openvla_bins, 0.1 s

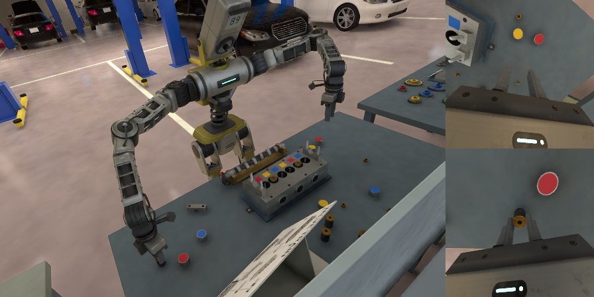R -211 354 794, 13 81 57, 74 31 -60, 26. L 468 -141 1057, 13 81 58, 66 -51 55, 34. Base. Camera 758, -14 -81 -57

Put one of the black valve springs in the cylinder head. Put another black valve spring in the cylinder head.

130 120 125 128 128 128 37 128 128 128 128 128 128 79 128 128 128
